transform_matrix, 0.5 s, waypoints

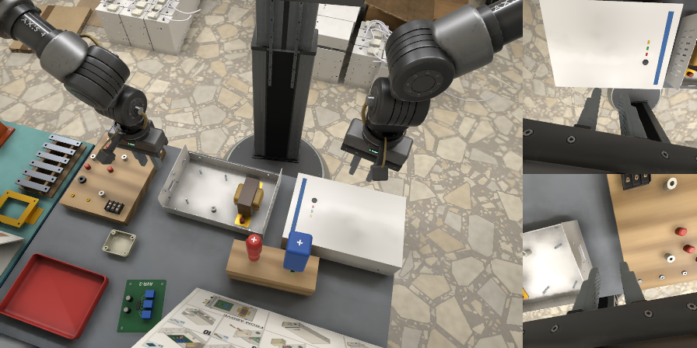R 440 -275 97, 1 0 -100, -15 -99 0, 28. L 459 206 193, 0 0 -100, -32 -95 0, 26. Base. Camera 844 47 794, -50 -6 -86, -13 99 0
right matrix: 0.988 -0.154 0.011 0.440 -0.154 -0.988 0.000 -0.275 0.011 -0.001 -1.000 0.097; gripper: 0.028
left matrix: 0.946 -0.325 -0.003 0.459 -0.325 -0.946 -0.002 0.206 -0.003 0.003 -1.000 0.193; gripper: 0.026
base: 0.000 0.000 0.000

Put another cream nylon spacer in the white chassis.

right matrix: 0.988 -0.154 0.007 0.402 -0.154 -0.988 -0.003 -0.370 0.007 0.002 -1.000 0.081
left matrix: 0.946 -0.325 -0.003 0.460 -0.325 -0.946 -0.001 0.206 -0.003 0.002 -1.000 0.193
